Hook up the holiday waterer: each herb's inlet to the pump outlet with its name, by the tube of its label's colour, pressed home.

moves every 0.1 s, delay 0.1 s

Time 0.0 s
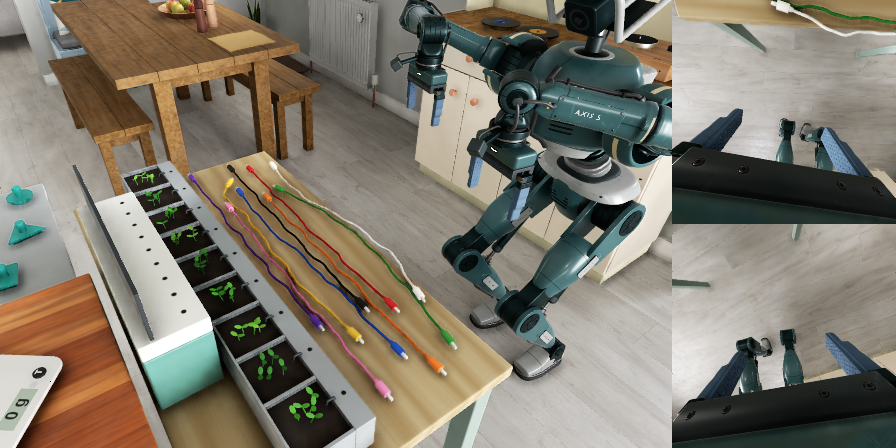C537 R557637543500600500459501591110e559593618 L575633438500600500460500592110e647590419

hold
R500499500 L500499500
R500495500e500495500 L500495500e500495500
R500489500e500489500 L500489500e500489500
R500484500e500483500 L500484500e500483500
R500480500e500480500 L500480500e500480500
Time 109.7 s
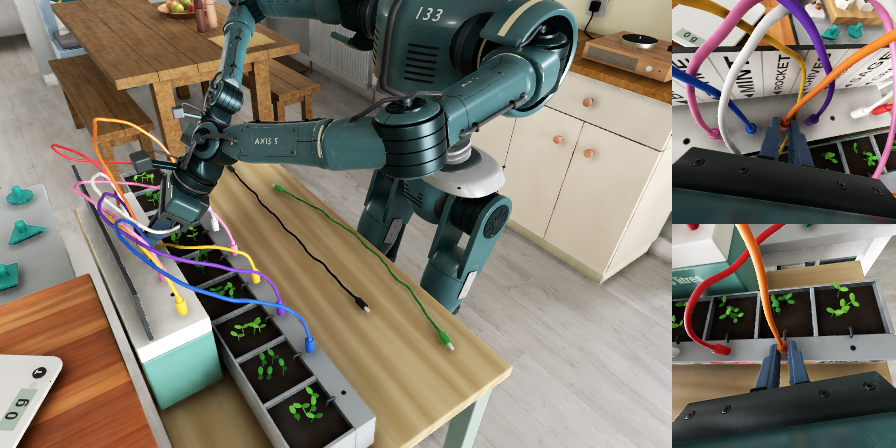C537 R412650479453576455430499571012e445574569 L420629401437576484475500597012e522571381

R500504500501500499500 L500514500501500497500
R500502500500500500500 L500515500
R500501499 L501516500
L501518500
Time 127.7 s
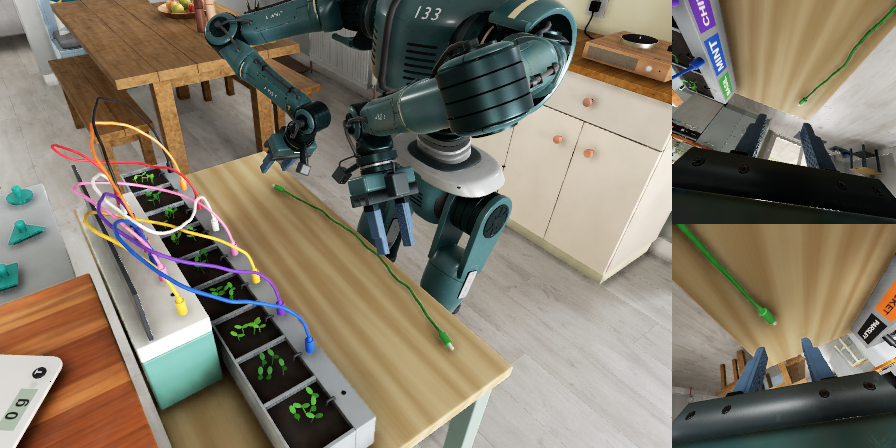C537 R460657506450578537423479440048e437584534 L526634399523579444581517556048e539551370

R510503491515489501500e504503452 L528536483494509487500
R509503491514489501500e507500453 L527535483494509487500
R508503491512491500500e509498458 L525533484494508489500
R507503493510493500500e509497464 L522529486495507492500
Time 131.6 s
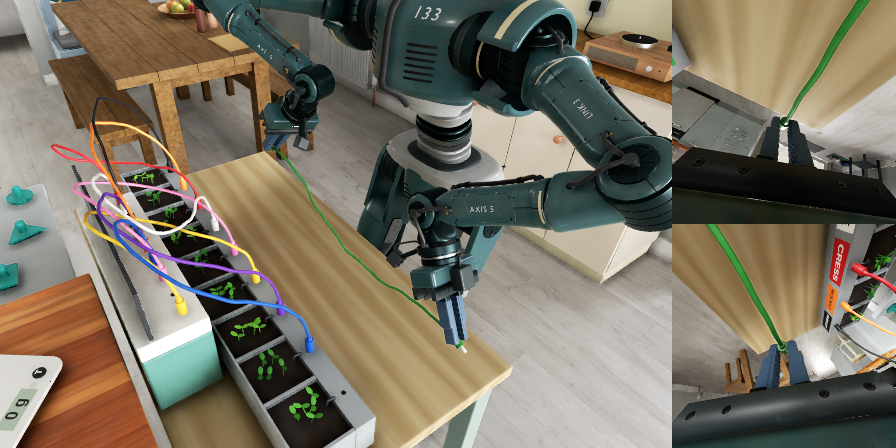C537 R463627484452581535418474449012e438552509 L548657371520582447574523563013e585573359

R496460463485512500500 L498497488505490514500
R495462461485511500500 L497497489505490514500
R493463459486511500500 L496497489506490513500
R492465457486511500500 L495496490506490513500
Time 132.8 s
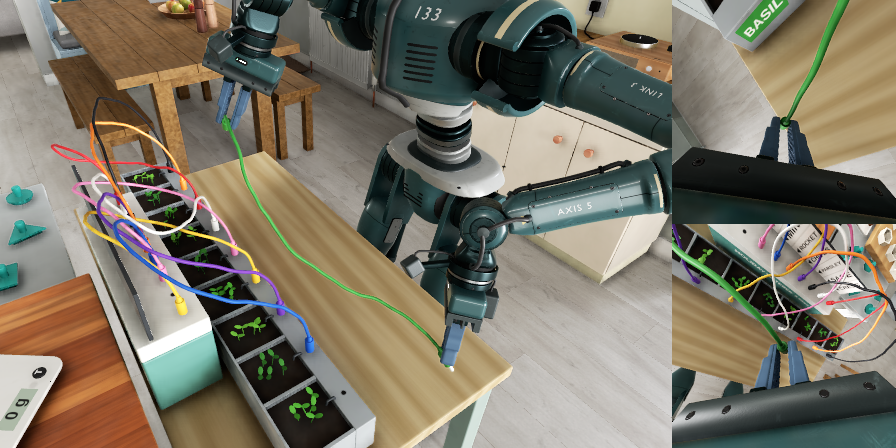C537 R454588426462593498409464520012e448535499 L541651359484594470517533593013e617568370

R492505446485511501500e511516470 L483491497506490513500
R494509447485511501500 L481490497505490514500
R495512448484511500500 L479490497505490514500
R495519451484511500500 L477490497506490513500
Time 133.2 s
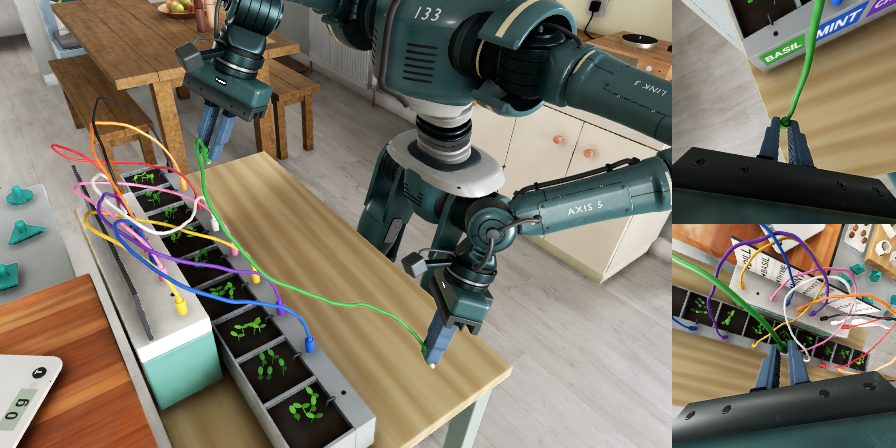C537 R451590402461591484414471542012e453540486 L533647357469591474496526596013e619568371

R492527455484511501500 L475490497506490513500
R489534462485511501500 L473491496506489513500
R486539471485511500500e506525486 L472493495505489514500
R484541479484511500500 L469496490505490514500
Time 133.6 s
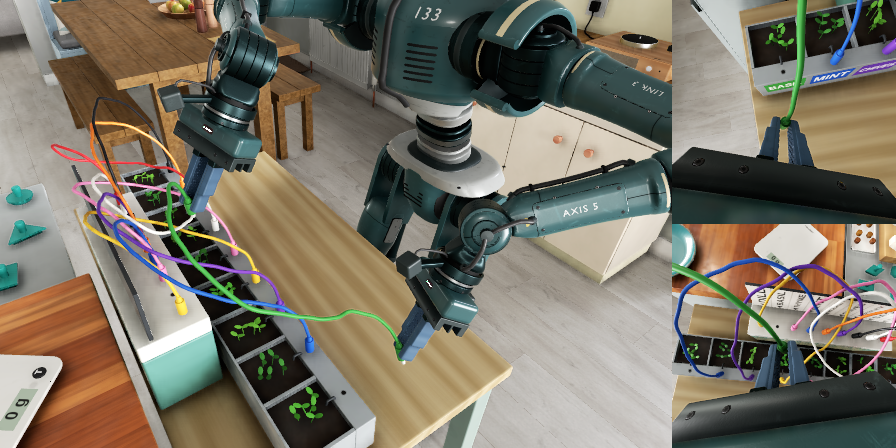C537 R447602384457586471424483562012e459550475 L522643356455586476476515596013e617568370

R483541484485511501500 L467500486505490513500
R484539487487509501500 L466502483505491511500
R487534488490507500500 L469504483504493509500
R490525492494505500500 L477503487502496506500
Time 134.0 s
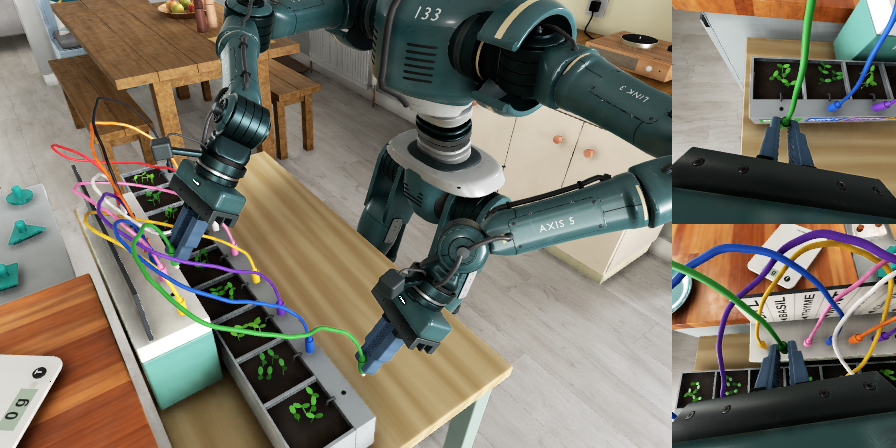C537 R440618377452578461434496575012e460561473 L507643349444579474461502592013e609569365

R494515496497502500500 L486502493
R498507498 L494500497500499501500
L498500499
hold
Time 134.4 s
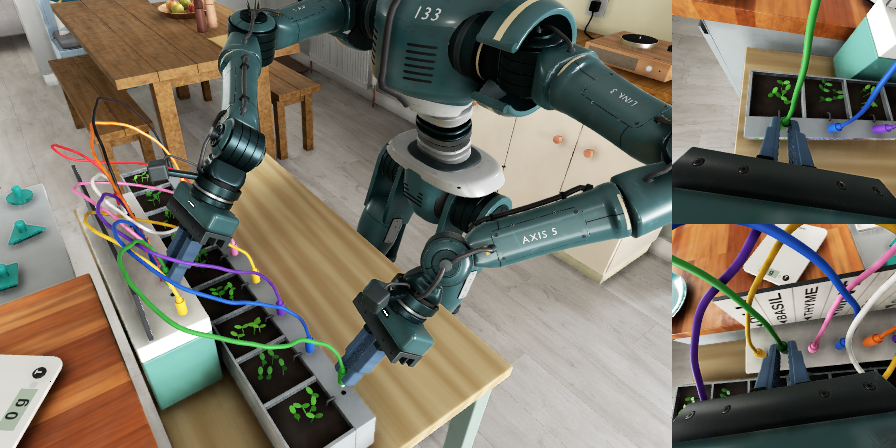C537 R438624375451577460437500577012e461567471 L502644346441577474458499591013e603570363

hold
hold
hold
hold
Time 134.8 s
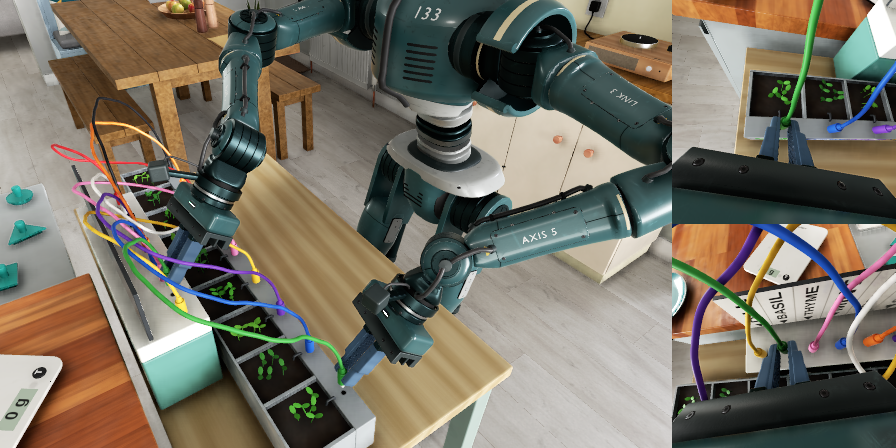C537 R438624375451577460437500577012e462567471 L502644346441577474459500591013e603570363

hold
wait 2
R499502500 L501501499
R499504500 L501503499
R500506500 L501506499
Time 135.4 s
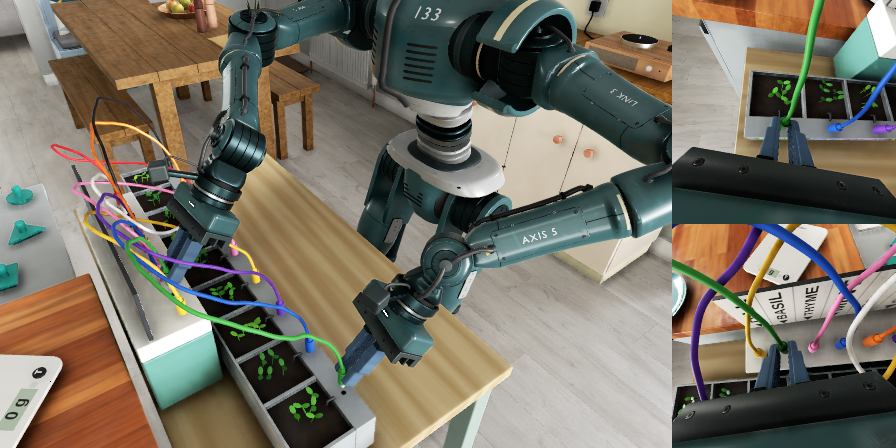C537 R438624375451577460437500577012e462567471 L502644346441577474459500591013e603570363

R500507500 L501508500
R500508500 L501508500
R501508500e502500498 L500508500
R501511500e503501497 L500510500500500499500
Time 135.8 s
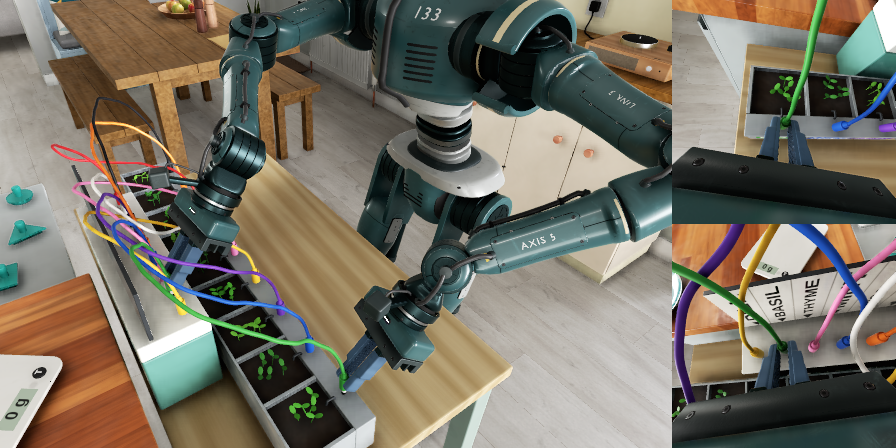C537 R438627376450577460437500577012e462569471 L502647346441577474459500591013e602571363

R500514500e503506498 L501513501
R500517500501500498500e503512497 L502516501501500498500
R500518500e503510498 L502516501502500497500
R501516500502500498500e503508498 L503517501
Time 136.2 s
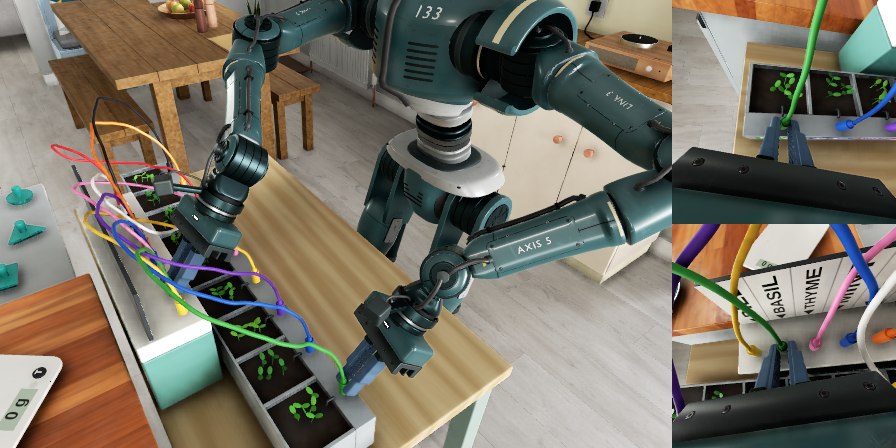C537 R438630375450576459437500577013e463570470 L502649346441576473459500591013e601572363

R500518500 L503514501
R500518500503500497500
hold
hold
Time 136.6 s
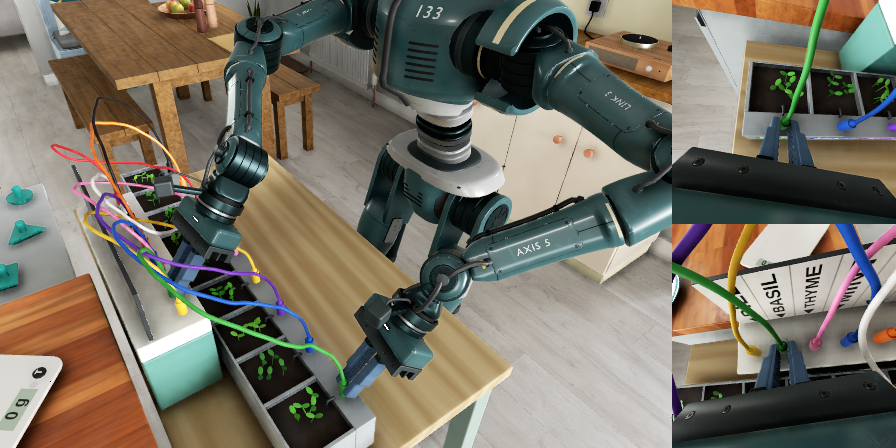C537 R438630375450576459437500577012e463571470 L502650346440576473459500591013e600572362

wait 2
R500513500502500498500 L502511501502500497500
R500509500501500499510 L501507501501500498510
R500505500 L500504500501500499500
R500502500501500499500 L498499499500500500500
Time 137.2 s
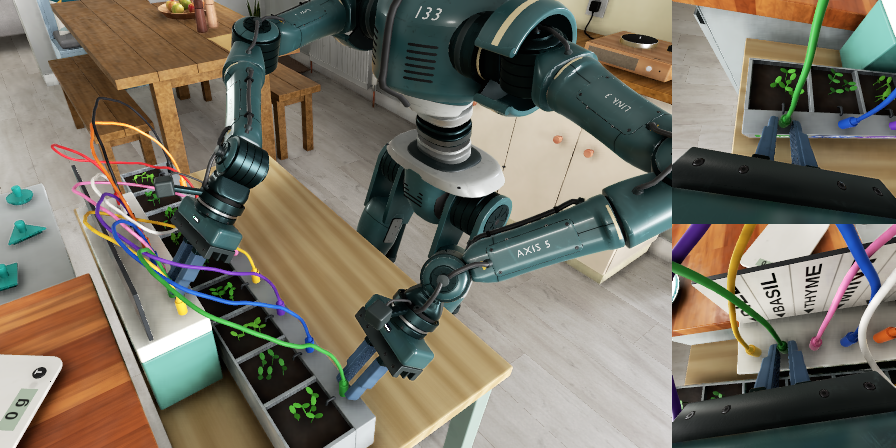C537 R438631376450576459437500577017e463570471 L503651347441576473459500591022e601572363

R499498500500500500500 L499498498
R500496500 L500498500
R502491501 L503495502
R503485502 L508493505
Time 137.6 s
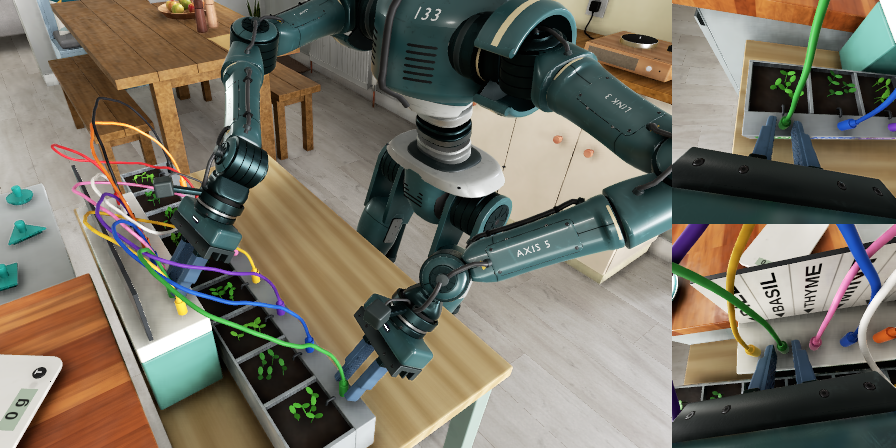C537 R438630376450576459437500577022e462570471 L502650346441576473459500591023e601572363

R506477505 L517493509
R509470509 L526494514500500500538
R513462511e491472509 L534495520
R515457513e492468511 L539494523
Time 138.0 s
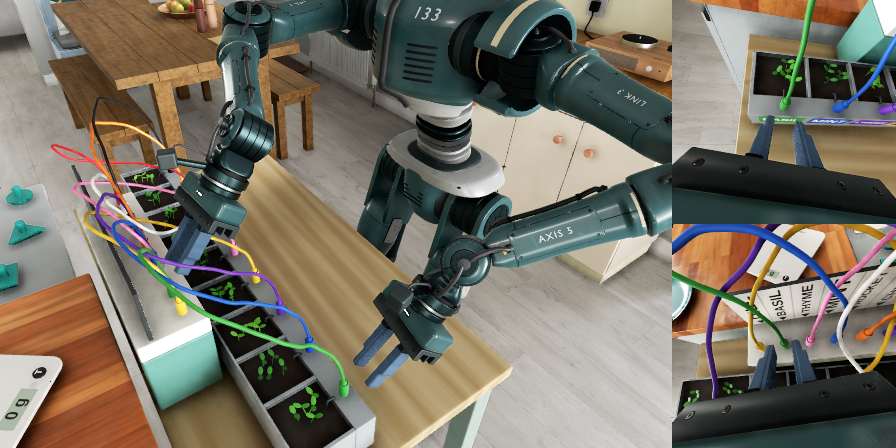C537 R441619378450576459437500577022e459564473 L511647351441576473458500591032e609570365

R516455513e494470511 L540491524
R517456514500500500537e495472512 L537487523
R518456514e498473509 L528486518e532492525
R519458515e499474510 L518489512
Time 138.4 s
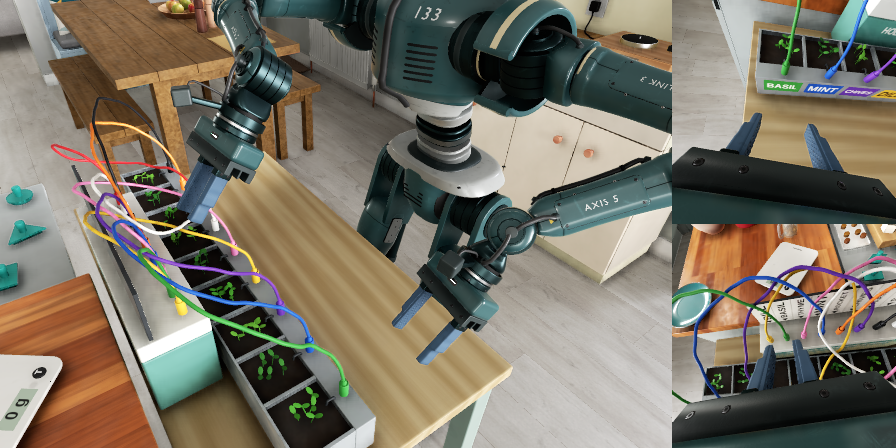C537 R449599384450576458436500577029e456551478 L528643361441576473458500591061e625566375

R521462515e501476509 L508494505500500501500
R522468515 L503499501
R517479512
R511489508500501500500
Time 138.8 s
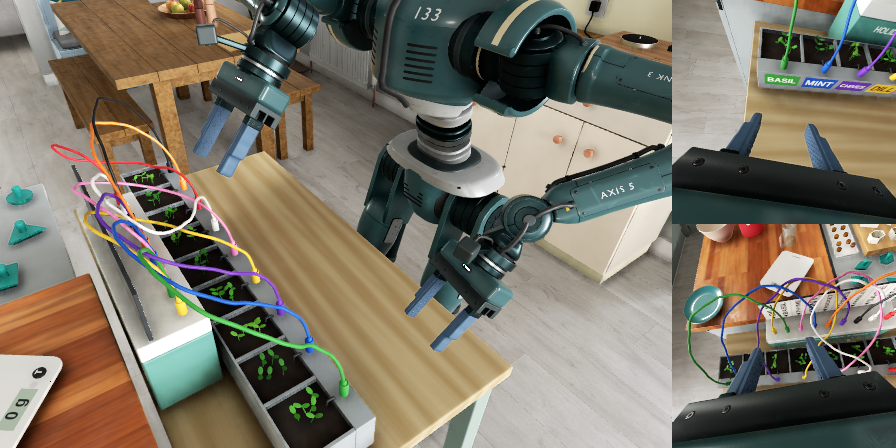C537 R458583391450576458436500577059e456540483 L531640363440576473459500591061e631565381

hold
R501499500
hold
R500500500
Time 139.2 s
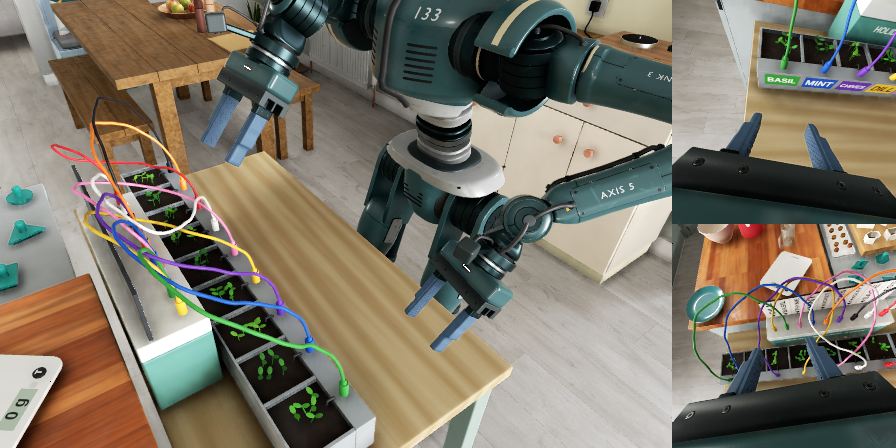C537 R460582392450576459437500578059e456538483 L531640363440576473459500591061e631565381

hold
hold
hold
hold
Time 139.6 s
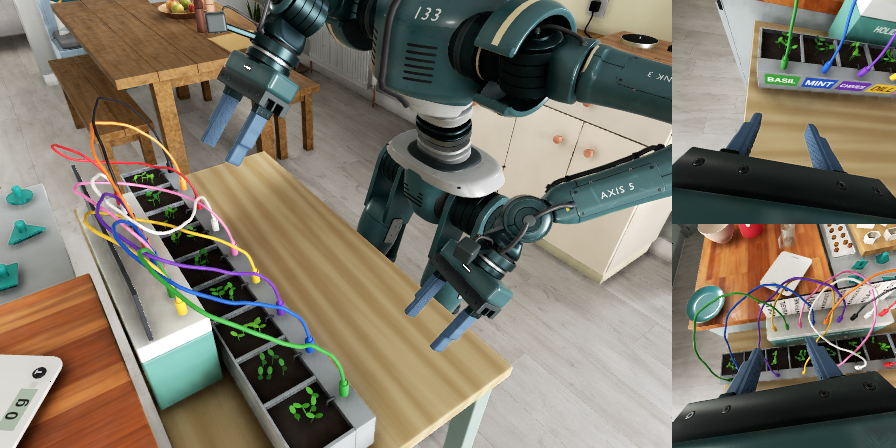C537 R460582392450576459437500578059e456538483 L531641363440576473459500591061e631565381

hold
hold
hold
hold
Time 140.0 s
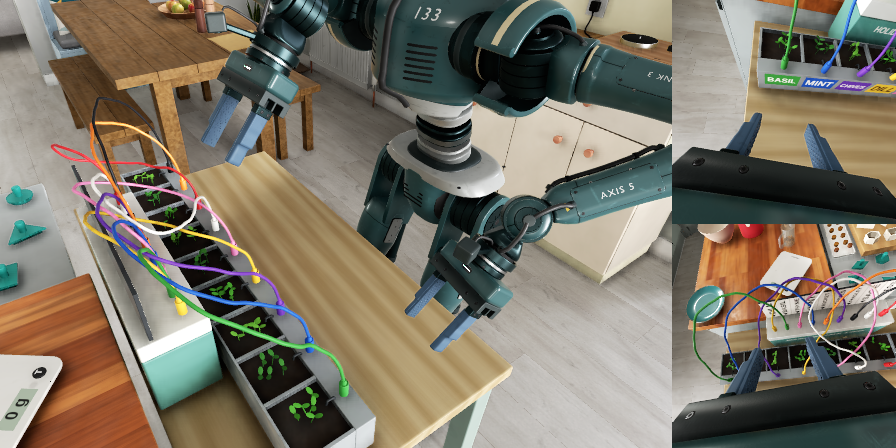C537 R460582392450576459437500578059e456538483 L531641363440576473459500591061e631565381

done
